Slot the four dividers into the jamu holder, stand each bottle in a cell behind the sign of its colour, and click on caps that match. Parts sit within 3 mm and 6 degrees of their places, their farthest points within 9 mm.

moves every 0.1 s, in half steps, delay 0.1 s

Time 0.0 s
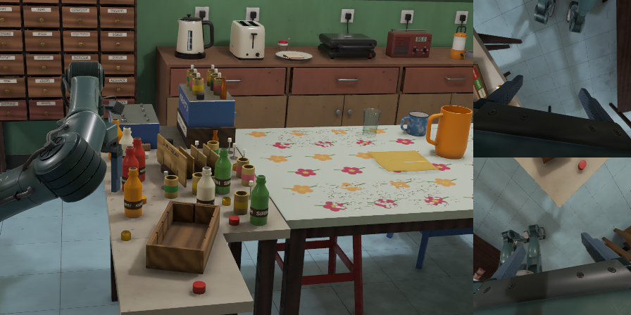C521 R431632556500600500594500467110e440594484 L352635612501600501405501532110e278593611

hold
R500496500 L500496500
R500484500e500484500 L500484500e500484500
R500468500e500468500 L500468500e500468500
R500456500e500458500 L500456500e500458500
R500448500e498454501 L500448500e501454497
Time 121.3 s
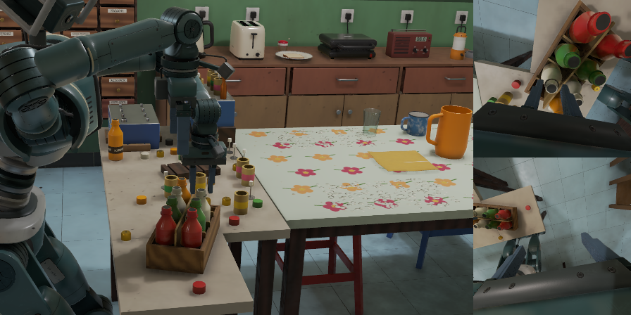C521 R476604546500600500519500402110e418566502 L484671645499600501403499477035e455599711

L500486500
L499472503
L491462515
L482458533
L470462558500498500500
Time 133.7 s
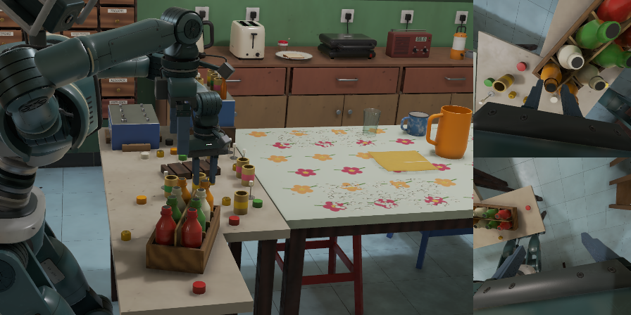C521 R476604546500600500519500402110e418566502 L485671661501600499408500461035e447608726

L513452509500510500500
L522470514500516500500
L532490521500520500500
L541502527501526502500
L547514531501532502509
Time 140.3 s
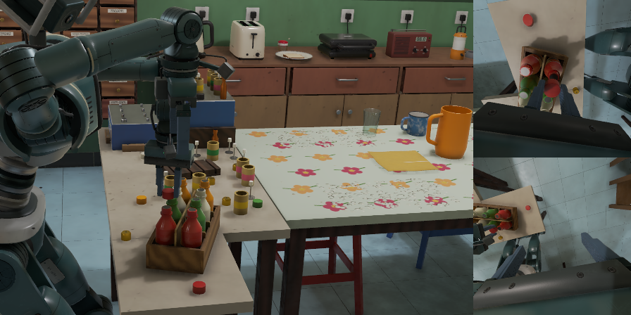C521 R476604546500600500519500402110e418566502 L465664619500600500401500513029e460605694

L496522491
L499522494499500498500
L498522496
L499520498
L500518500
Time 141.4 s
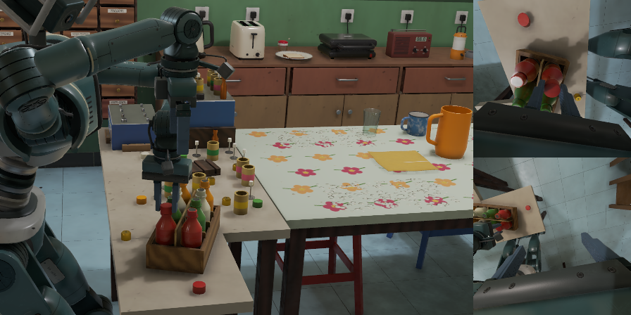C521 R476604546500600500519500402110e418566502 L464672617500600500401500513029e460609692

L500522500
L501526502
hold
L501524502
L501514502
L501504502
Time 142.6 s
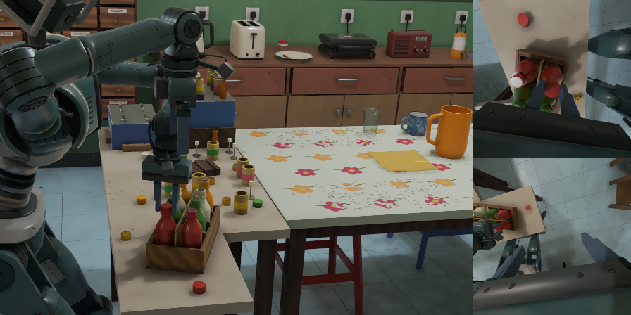C521 R476604546500600500519500402110e418566502 L464673617500600500401500513029e460609692

hold
hold
L500498500
L500488500
L501474502
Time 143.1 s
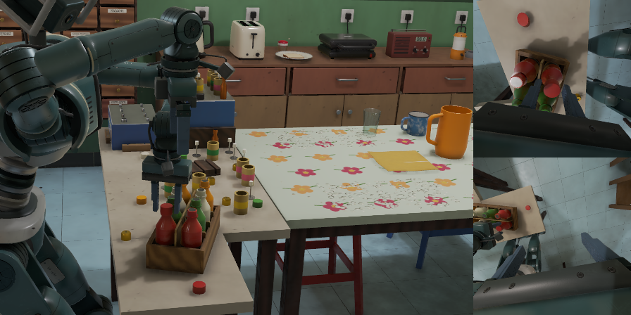C521 R476604546500600500519500402110e418566502 L464673617500600500401500513041e460609692

L501458506500498500500
L501448517500494500500
L500456544500488500500
L500472571500480500500
L500486595500474500500
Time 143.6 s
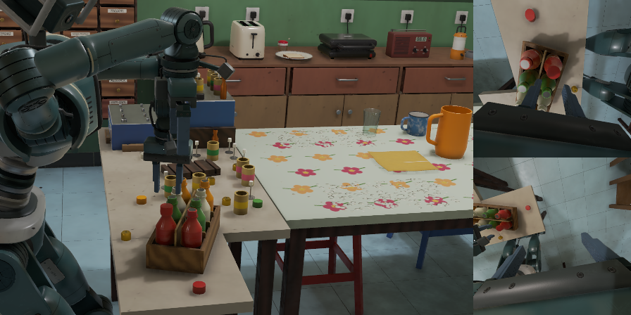C521 R476604546500600500519500402110e418566502 L464661626500600499400500503041e458603702

L500496604501470502503
L499504608503470501500e456492595
L499510608503470501500
L499514606500470500500
L499520606500470500500
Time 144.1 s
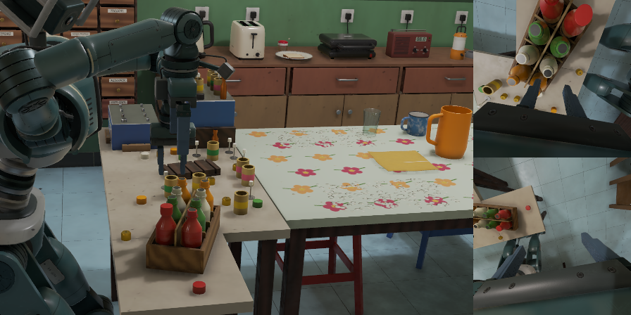C521 R476604546500600500519500402110e418566503 L464662656500600499403500475044e445602729

L500528604501470502500
L501536601503470501500
L499548593503474501500
L498560582502478499500e441518543
L500574562500482500500
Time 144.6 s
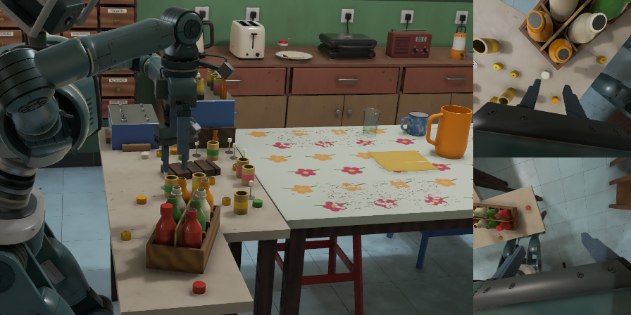C521 R476604546500600500519500402110e418566503 L464672680500600500412500453044e430606744

L499584540500488500500
L498590521
L499584507
L498562501
L500538500
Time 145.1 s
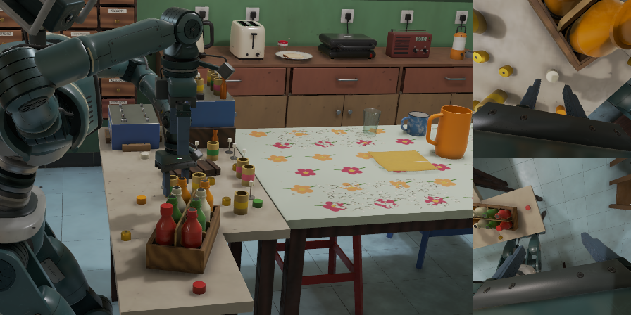C521 R476604546500600500519500402110e418566502 L464694688500600500416500446044e423615747

L500518500
hold
hold
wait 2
L501508497
L503520497
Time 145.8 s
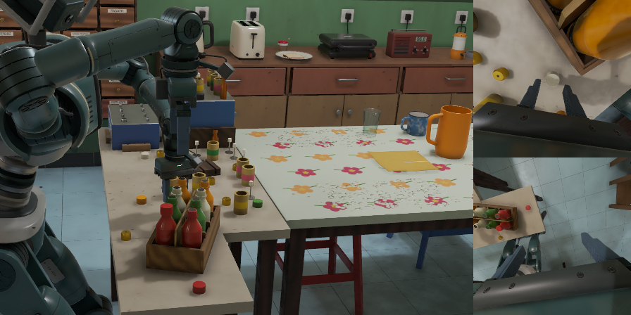C521 R476604546500600500519500402110e418566502 L464698688500600500416500446044e424618746

L503532497
L501534497
L499530498e508506494
L500522500e508504494
L502510499
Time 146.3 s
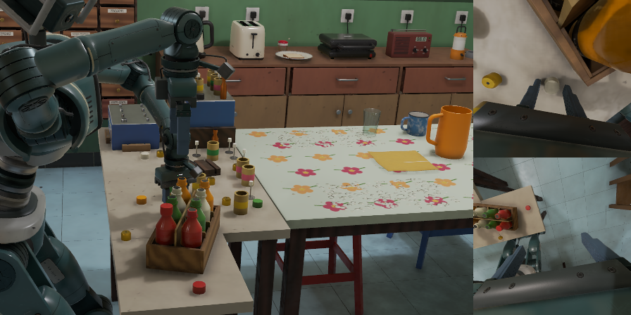C521 R476604546500600500519500402110e418566502 L465705687500600500416500446044e426621744

L500504500
hold
L500500500500498500460
L500500500500498500460
L500500500500500500461
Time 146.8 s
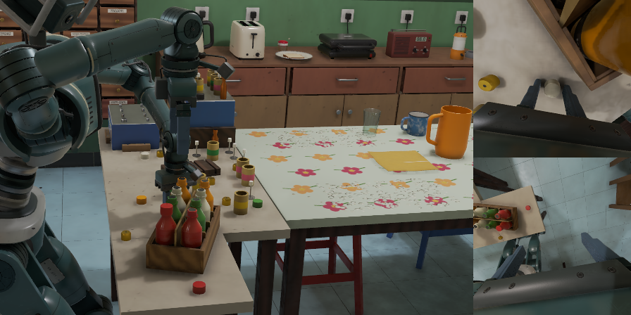C521 R476604546500600500519500402110e418566502 L465707687500600500416500446039e426621744

hold
hold
hold
L500488500
L500474500
L500450500
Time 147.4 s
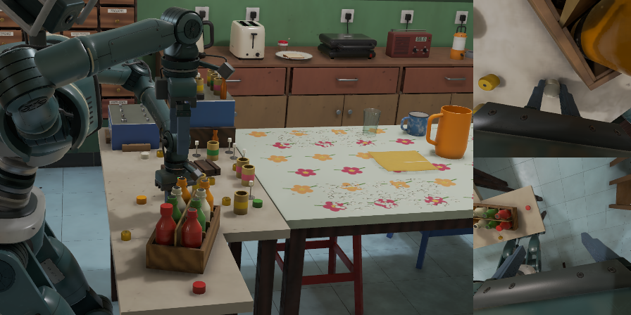C521 R476604546500600500519500402110e418566502 L465706687500600500416500446029e426621744

L500428500
L503412501
L501404497
L501402484
L504408465e524456489
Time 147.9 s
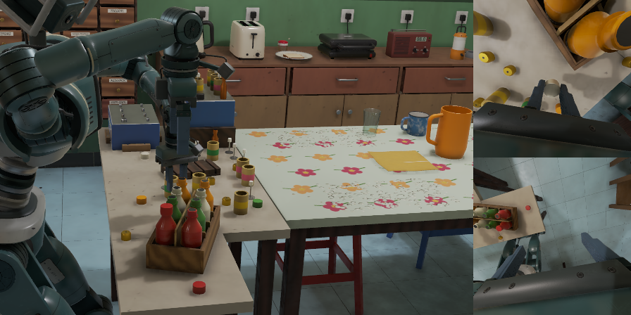C521 R476604546500600500519500402110e418566502 L465683686501600500416500446029e424610747

L505420445
L507432429
L508446417
L509456410
L508466408
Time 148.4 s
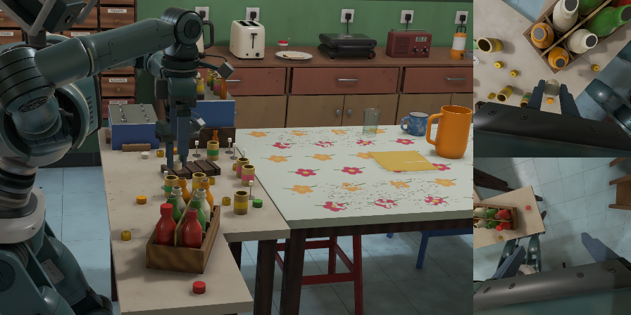C521 R476604546500600500519500402110e418566502 L466665671500600500416500446029e435603739

L506476413
L505494429
L504510452
L502522475
L500524491
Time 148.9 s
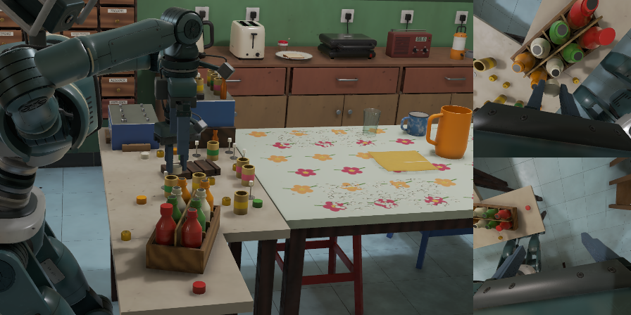C521 R476604546500600500519500402110e418566502 L467660650500600500416500446029e449602723

L500514500
L500504500
hold
hold
L503510497
L505518491
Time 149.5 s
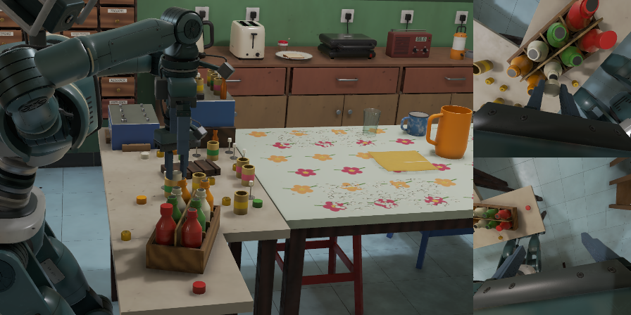C521 R476604546500600500519500402110e418566502 L467663649500600500416500446029e450604722

L504522489
L504520494
L503518497
L500518500
L500520500
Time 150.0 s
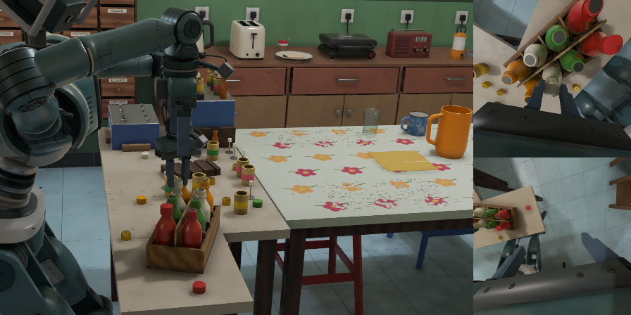C521 R476604546500600500519500402110e418566502 L468669647500600500416500446029e451607720

L500518500
L500512500
Le500496500
hold
hold
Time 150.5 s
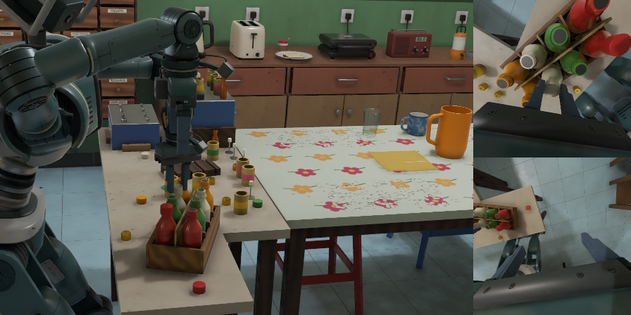C521 R476604546500600500519500402110e418566502 L468672647500600500416500446029e451608720

L500510500
L500516500
L500522500
L500526500
hold
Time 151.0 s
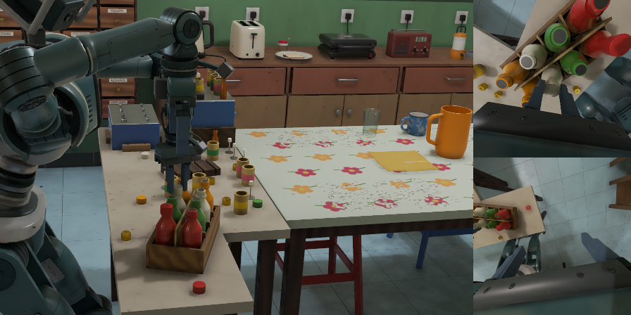C521 R475604546500600500519500402110e418566502 L468672647500600500416500446029e451608720

L501524502
L501514502
L501506502
L500504500
hold
hold
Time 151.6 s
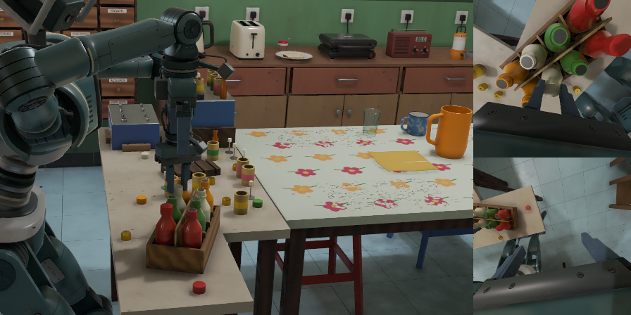C521 R476604546500600500519500402110e418566502 L468672647500600500416500446029e451608720

hold
L500504500500500500512
hold
hold
hold
L500496500
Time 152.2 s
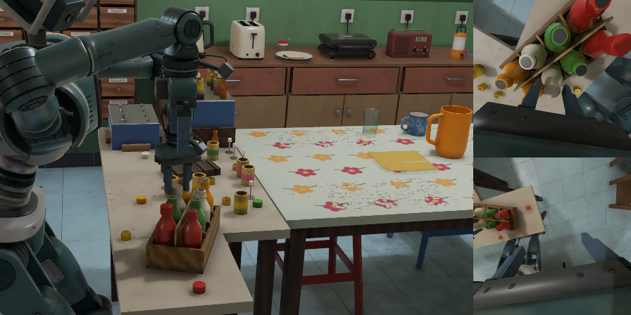C521 R476604546500600500519500402110e418566502 L468673647500600500416500446041e451608720

L500488500
L501476502
L500462504
L496454511500504500500
L487462528497510499500
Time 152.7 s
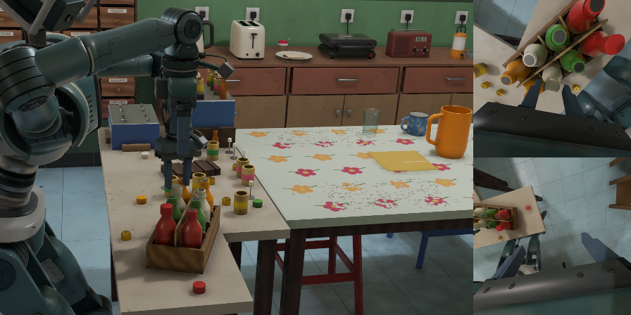C521 R476604546500600500519500402110e418566502 L468666648500600500416500446041e450604721

L474480549497516499500
L464496570497524497500
L458510581495530498503
L455520585496530500500
L454526585496530500500
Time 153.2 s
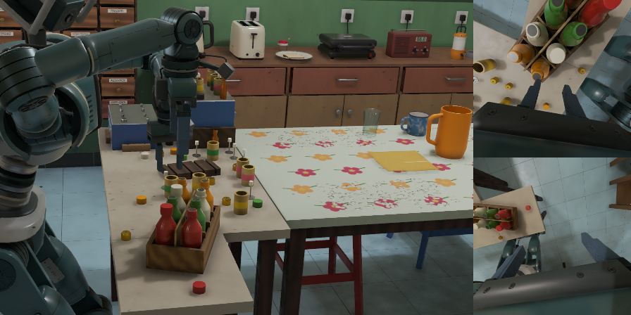C521 R476604546500600500519500402110e418566502 L461663662502600496407500462044e438604736

L454528585496530500500
L454530585496530500500
L455532585496530500500
L455538583496530500500
L457542579496528500500
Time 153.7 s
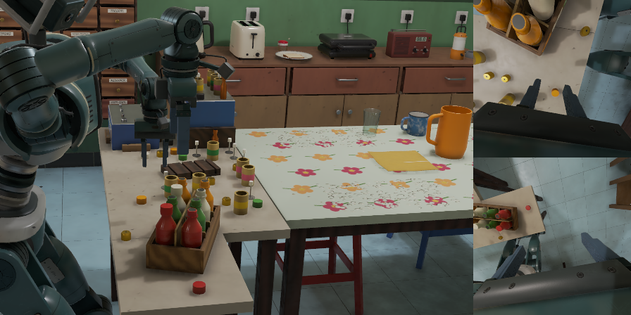C521 R476604546500600500519500402110e418566502 L448671686501600491401500490044e409607754

L460548576496526502500
L467554562498522501500
L475558542498516501500
L488564521
L496566506500502500500
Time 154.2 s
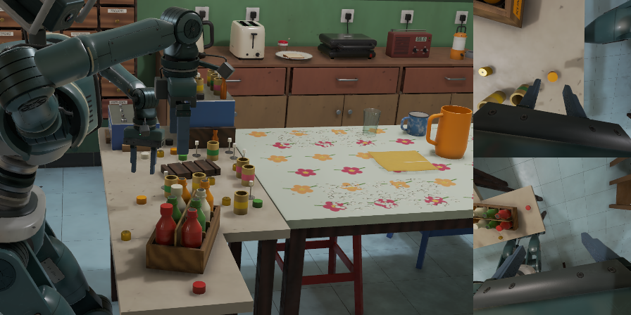C521 R476604546500600500519500402110e418566502 L439685703499599488401500511044e387608759

L500554500
L500534500
L500514500
L500504500
hold
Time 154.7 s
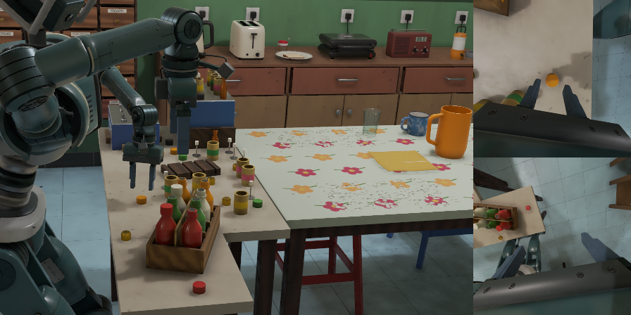C521 R476604546500600500519500402110e418566502 L439697704499599488401500512044e389612758

hold
L499510498
L498522496e517500499
L498532496e521506497
L501534497
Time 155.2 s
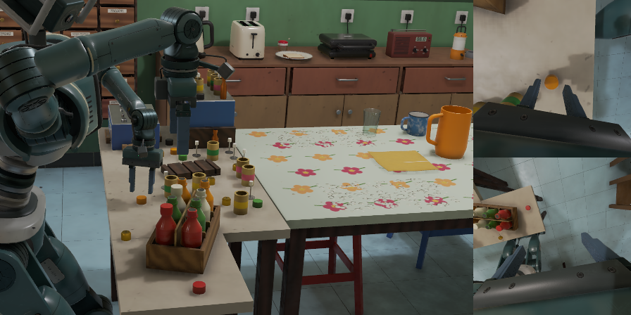C521 R476604546500600500519500402110e418566502 L438700704499599488401500512044e391612758

L499530498
L500522500
L500512500
hold
hold
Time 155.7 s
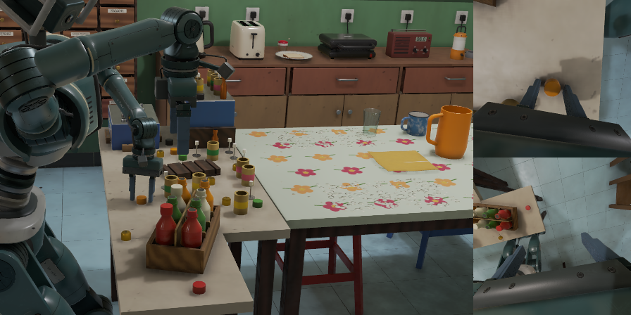C521 R476604546500600500519500402110e418566502 L438706704499599488401500512044e394615758

L500500500500502500460
L500500500500502500460
L500500500500500500460
L500500500500500500466
hold
hold
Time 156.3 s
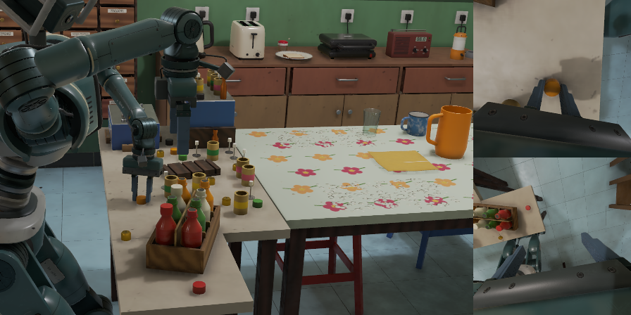C521 R476604546500600500519500402110e418566502 L438707704499599488401500513029e394615758

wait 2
L500488500
L500472500
L503448501
L502428499
L502416499
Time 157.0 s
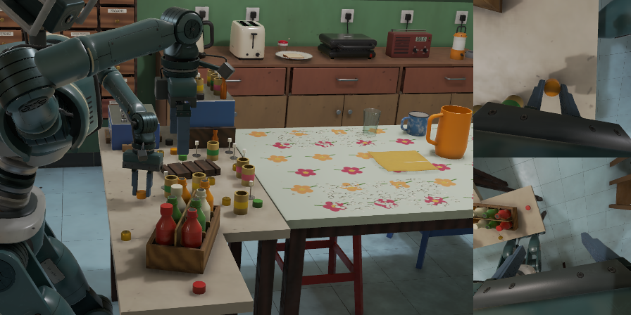C521 R476604546500600500519500402110e418566502 L439700704499599488401500513029e391612758

L504410498
L515416484
L529426467
L545434450e574488492
L554440440500498500500e593482486
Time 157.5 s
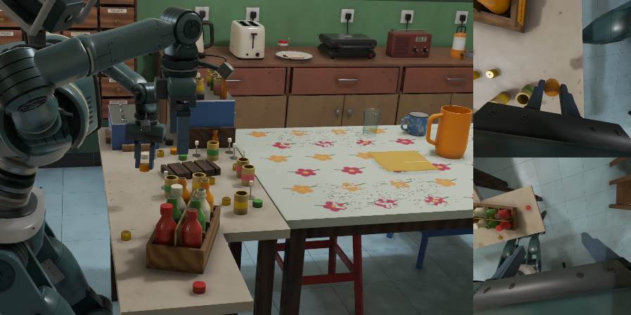C521 R476604546500600500519500402110e418566502 L442677700499599488401500513029e390607759

L557446434
L559452433
L562456429
L562460429
L560468430
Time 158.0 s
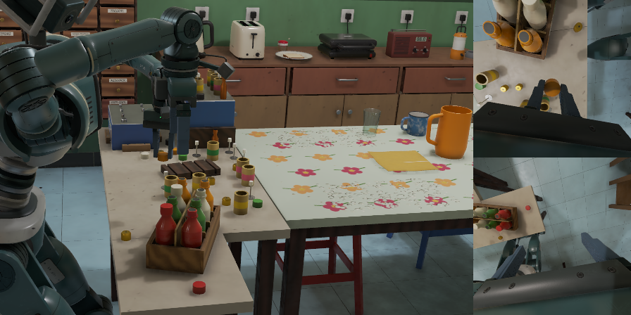C521 R476604546500600500519500402110e418566502 L457663682498599488401500512029e417603752

L556480435
L544500449e557492456
L531518466
L514526483
L504526494
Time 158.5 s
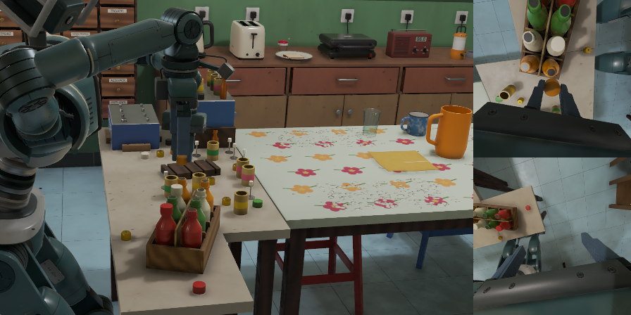C521 R476604546500600500519500402110e418566503 L470660667498599488401500512029e435601739

L500516500
hold
hold
hold
L501508493502500499500
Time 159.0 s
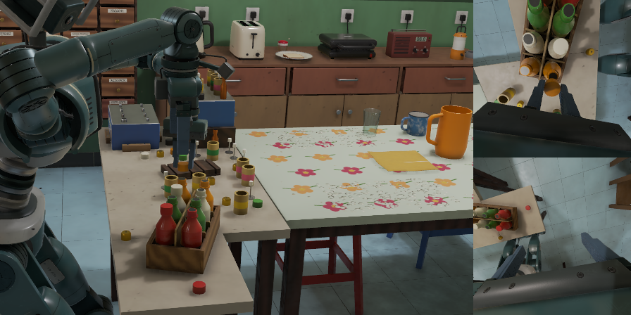C521 R476604546500600500519500402110e418566503 L471663666499599488401500512029e436603739

L500516485505500497500
L498520486
L498520490504500498500
L499520494
L501520497
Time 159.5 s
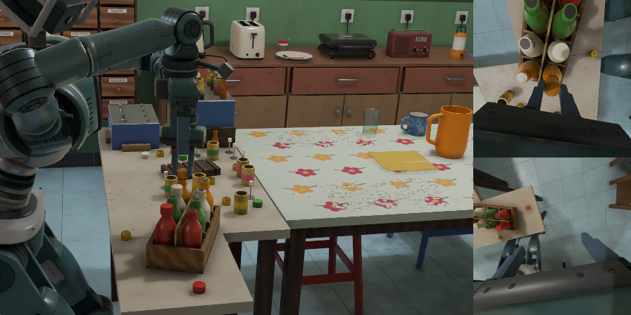C521 R476604546500600500519500402110e418566503 L470668663500600491401501512029e439604736

L500520500
L500518500
L500512500
hold
hold
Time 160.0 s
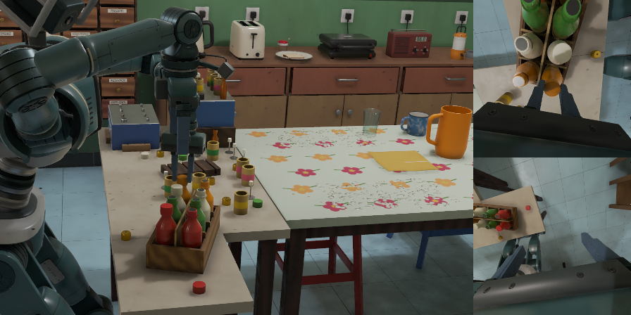C521 R476604546500600500519500402110e418566503 L470672663500600491401501512029e439606735

L500510500
L500516500
L499522503
L499526503
hold
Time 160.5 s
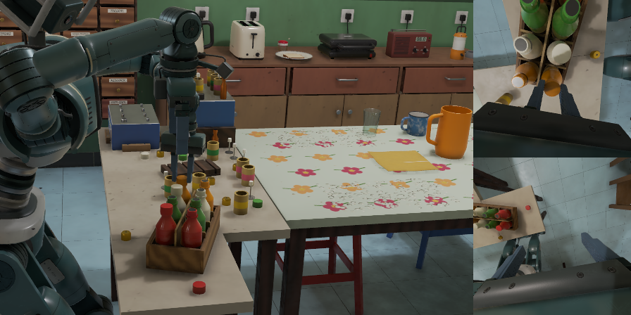C521 R475604546500600500519500402110e418566502 L470672663500600490401501512029e439607735

L501524502
L501514502
L502504504
hold
L501502502
hold
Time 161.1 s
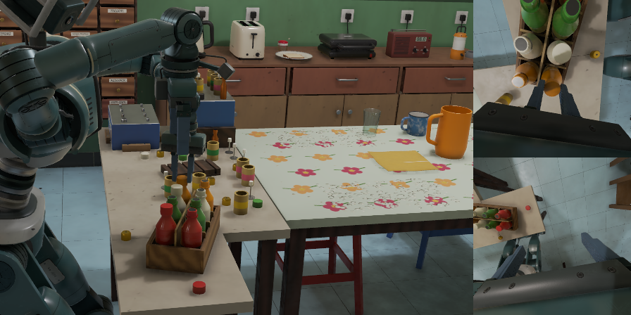C521 R476604546500600500519500402110e418566503 L470672663500600490401501513029e439607736

hold
L501502502502500499512
hold
hold
hold
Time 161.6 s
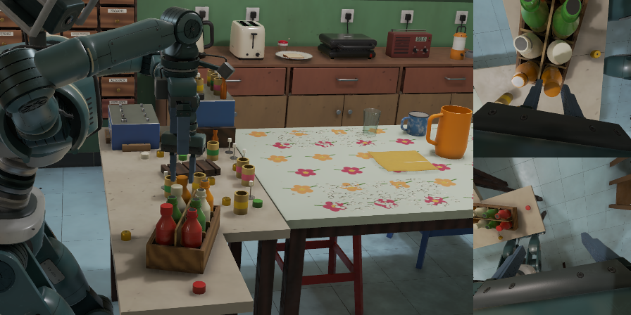C521 R476604546500600500519500402110e418566503 L470672663500600491401501512041e439607735

L500498500
L500488500
L500474500
L500462509500498500500
L498456521500494500500
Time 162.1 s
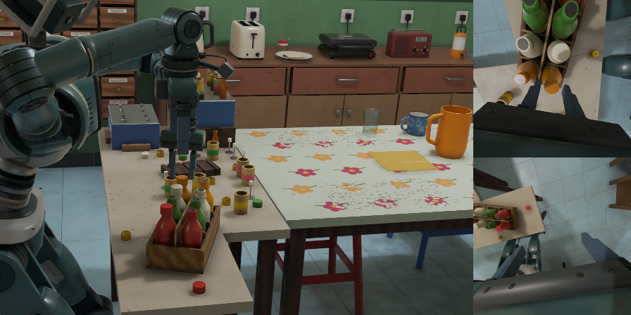C521 R476604546500600500519500402110e418566503 L470668663500600491401501512041e439605736

L497466550500484500500
L496478577498474501500
L494492596498468501500e423490558
L493500604501466502503
L492506607501464502500
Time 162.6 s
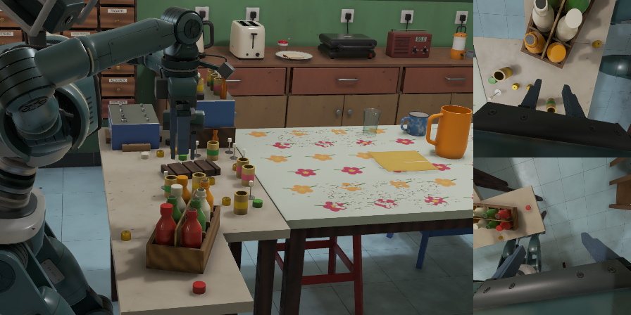C521 R476604546500600500519500402110e418566502 L469662682502600490400501491041e426602746

L492510607500464500500
L492512607500464500500
L492512607500464500500
L492514607500464500500
L492516607500464500500
